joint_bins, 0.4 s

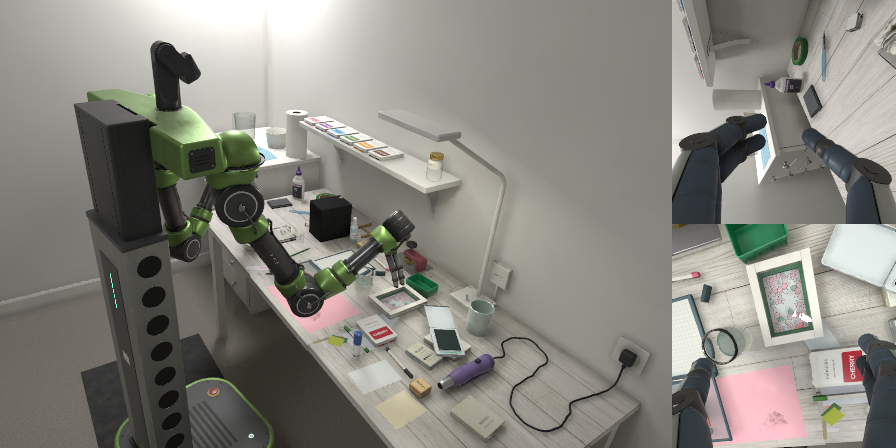R joints 22 23 107 52 -113 110, 580 -321 169, 19 4 -98, -28 -96 -9, 126, tips 0 -81 143, 12 79 144, -12 80 144. L joints 23 3 136 1 -109 -1, 542 412 241, 87 35 -35, -32 -13 -94, 36, tips 0 27 145, 12 -26 147, -12 -26 146. Torso joints 519. Base. Camera -488 -1167 1024, 62 64 -46, 74 -68 5

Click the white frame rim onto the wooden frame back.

132 113 143 131 127 127 255 128 128 128 128 128 128 128 128 128 128 128 128 128 128 128 73 128 128 128 128 128 128 128 128 128 128 128 128 128
